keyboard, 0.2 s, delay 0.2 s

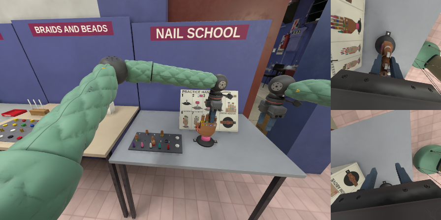R 512 340 519, 0 100 0, -11 0 -99, 53. L 268 349 603, 0 100 0, -9 0 -100, 23. Camera 521, 0 44 90, 100 0 0

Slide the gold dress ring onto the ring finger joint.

L> f2 x23
